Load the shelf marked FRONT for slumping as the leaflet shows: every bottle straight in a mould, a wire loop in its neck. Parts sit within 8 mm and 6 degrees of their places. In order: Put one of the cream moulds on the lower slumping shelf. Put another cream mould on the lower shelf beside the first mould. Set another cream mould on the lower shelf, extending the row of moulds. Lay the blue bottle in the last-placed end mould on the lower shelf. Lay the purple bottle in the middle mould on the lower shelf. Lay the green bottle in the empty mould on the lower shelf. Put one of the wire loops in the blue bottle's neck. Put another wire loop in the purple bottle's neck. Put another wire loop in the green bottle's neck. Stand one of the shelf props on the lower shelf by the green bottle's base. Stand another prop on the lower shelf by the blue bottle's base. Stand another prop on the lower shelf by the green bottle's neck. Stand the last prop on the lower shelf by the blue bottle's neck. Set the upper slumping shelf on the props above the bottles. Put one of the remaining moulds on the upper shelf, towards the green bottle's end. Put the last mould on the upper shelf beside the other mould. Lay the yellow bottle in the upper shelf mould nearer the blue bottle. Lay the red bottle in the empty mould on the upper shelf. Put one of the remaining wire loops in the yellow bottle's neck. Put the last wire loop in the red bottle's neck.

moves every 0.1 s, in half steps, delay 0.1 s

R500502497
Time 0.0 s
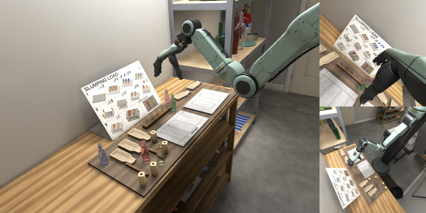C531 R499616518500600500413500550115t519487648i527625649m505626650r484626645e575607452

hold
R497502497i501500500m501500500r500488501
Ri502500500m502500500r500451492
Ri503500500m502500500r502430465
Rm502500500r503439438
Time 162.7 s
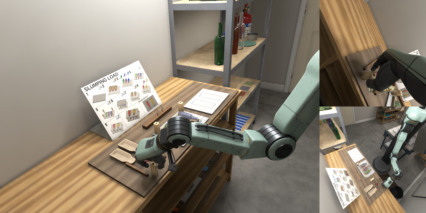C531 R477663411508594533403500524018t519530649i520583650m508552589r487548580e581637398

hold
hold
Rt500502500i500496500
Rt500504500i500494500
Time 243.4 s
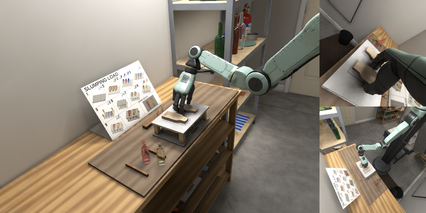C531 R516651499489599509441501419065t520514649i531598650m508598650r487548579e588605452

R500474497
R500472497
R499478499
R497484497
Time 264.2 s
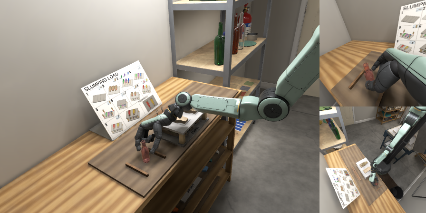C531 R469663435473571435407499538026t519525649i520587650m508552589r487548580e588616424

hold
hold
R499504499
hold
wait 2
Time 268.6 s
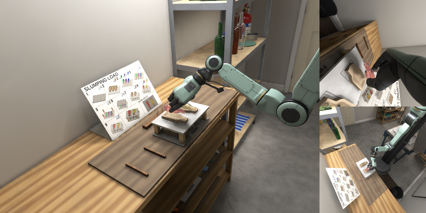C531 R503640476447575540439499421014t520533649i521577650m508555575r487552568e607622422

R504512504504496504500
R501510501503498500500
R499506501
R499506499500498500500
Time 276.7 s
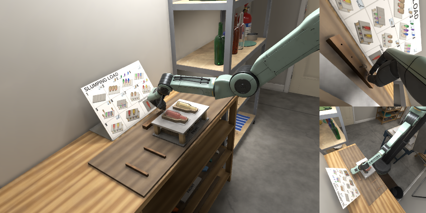C531 R486665523528588537420500560000t520545649i522568651m508552589r487549580e567599440

Rt500504500
Rt500503499i500495499r500500499
Rt500506498i500493498m500500497r500500496
Rm500500496
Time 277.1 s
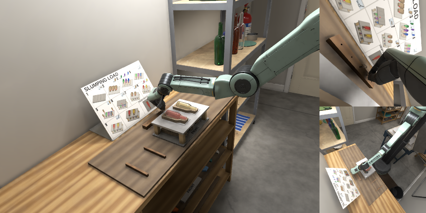C531 R486665523528588537420500560000t520548649i523562650m508552589r487549580e567599440

Rt500506498i501494498r500500496
R497500497m500500496r500500497
R499484499m500500496r500500497
R500462497m500500496r500500497
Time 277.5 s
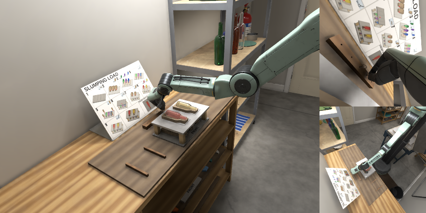C531 R486665523528588538420500560000t520549648i522561650m508552585r487549575e567599440

R503438494497504503500m500500496r500501497
R510420490493512507500
R529420481486524514500
R543430473477536522500
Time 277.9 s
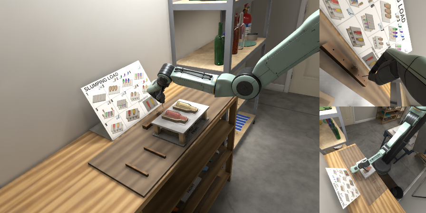C531 R487652522527590534422499563000t519549648i523561650m508553580r487550571e569601439

R552448467473544529500
R554464464474546533500
R555476461477546533500
R556482460481548535500
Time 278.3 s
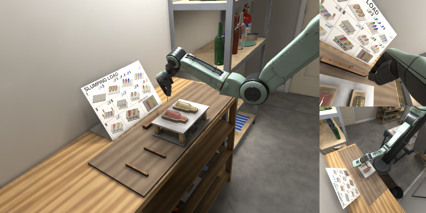C531 R498639515512599510445498584000t519549648i523561650m508553579r487550571e578607437

R557488459485548536500
R557494459488546539500
R557498456491546539500
R557500456494548539500
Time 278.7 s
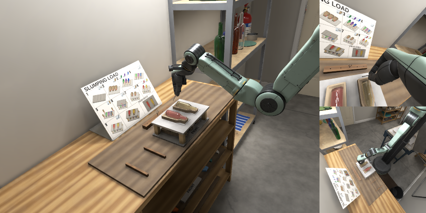C531 R509635506484599498478498598000t519549648i523561650m508553579r487550571e592616429

R556502454499548540500
R555506453505546540500
R552508453506544538500
R548512454509542536500
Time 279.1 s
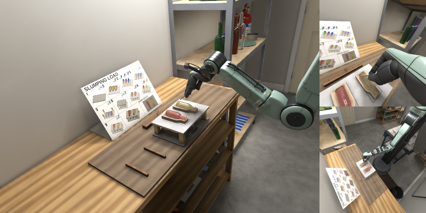C531 R521634497455589508514498599000t519549648i523561650m508553579r487550571e610623416

R542516457511540531500
R538520461512536530500
R535524464515534527500
R535532464515532524500
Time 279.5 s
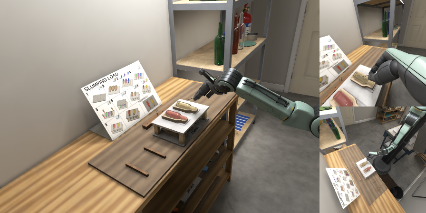C531 R531636489439573531544499590000t519549648i523561650m508553579r487550571e627625405

R532540464515532522500
R528544468514528520500
R517548475511520514500
R510546485508514509500
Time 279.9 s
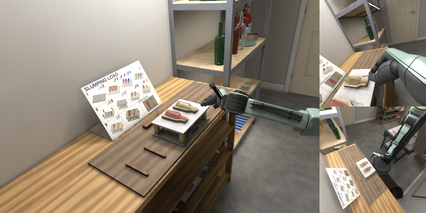C531 R539642483437557554564499577000t519549648i523561650m508553579r487550571e638625402

R503536492504508504500
R500524494
R500516497
R499510499
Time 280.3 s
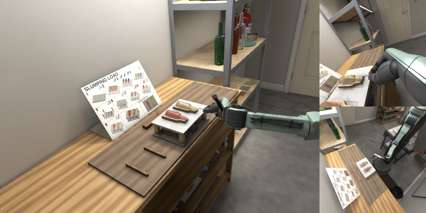C531 R541649482439551560569499572000t519549648i523561650m508553579r487550571e639625403

R497508497
hold
hold
R489504500496502496500
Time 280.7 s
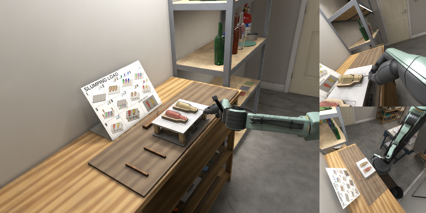C531 R541651482439551560569499572000t519549648i523561650m508553579r487550571e639625403

R479502504493504493500
R471502511
R469506516
R474506516
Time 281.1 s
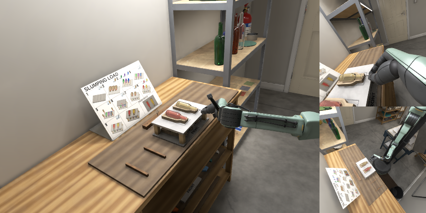C531 R538651483441555559571499571000t519549648i523561650m508553579r487550571e633625404

R481504512
R487506507
R493508501
R496506499
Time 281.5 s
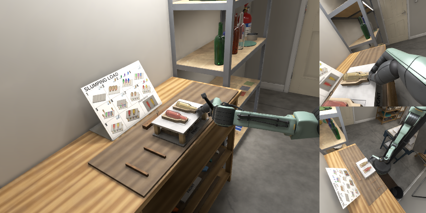C531 R534651486441555559571499571000t519549648i523561650m508553579r487550571e628625405

hold
hold
Rt501504499i500496499r500501499
Rt500501500i500499500r500500499
Rt500499500i500501500r500499500
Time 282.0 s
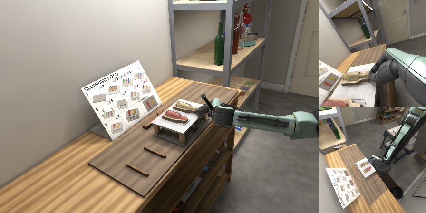C531 R533652486441555559571499571000t519549648i522561650m508553579r487550571e628625405

Rr500499501
Rt500499500
Ri499504501
Rt501498500i499508501
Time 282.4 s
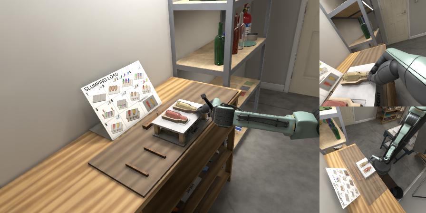C531 R534652486441555559571499571000t519546649i523560650m508553579r487549571e628625405

Rt500493499i498516500m500500503r500500502
Rt500487499i498518498m500500506r500499505
Rt501488499i499513498m500500507r500499506
Rt500495500i499505500m500500503r500499506
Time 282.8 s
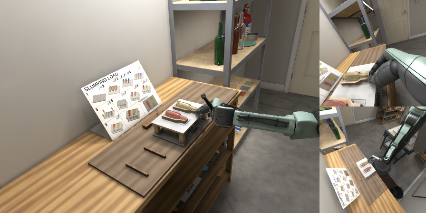C531 R533652486441555559571499571002t519540648i521571650m508552582r487549573e628625405

Rt501501501m500500503
Rt500503501i500498501m500500503r500500502
hold
hold
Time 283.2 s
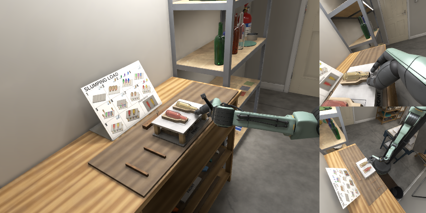C531 R533652486441555559571499571009t520536649i521577650m508552587r487548579e628625405

Rm500500501
hold
hold
hold
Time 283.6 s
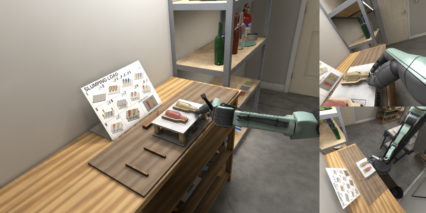C531 R533652486441555559571499571008t519537649i521576650m508552589r487548579e628625405

R504490490t500502500i500499500
R510474485500498497500t500506499i500495499m500500498r500500498
R494458497493488490500t500501500i500499500m499500500r500500501
R473450515485474481500r500500501
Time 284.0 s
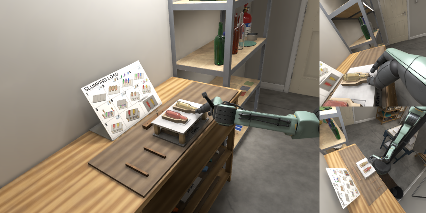C531 R535649485441556559570498571005t520539649i521575650m508552589r487548579e630625404

R461460526483466477500m500500501
R456476529482466476500t500499500
R454484527484464474500
R454486527486460471500
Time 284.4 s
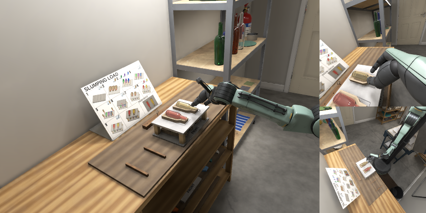C531 R528640489441572537552498586006t519538649i521575650m508552589r487548580e624625406

R451488527488460467500
R446490530489458463500
R440494533492454460500
R439494534495454460500
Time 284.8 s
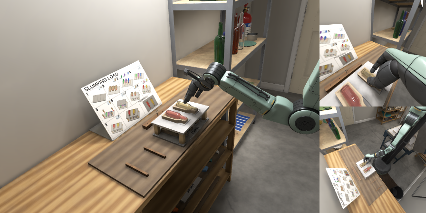C531 R517638494453587513522498597006t519538649i521575650m508552589r487548580e609623415

R439496531497454459500
R439498529501452458500
R439500529505452459500
R439502526509454461500
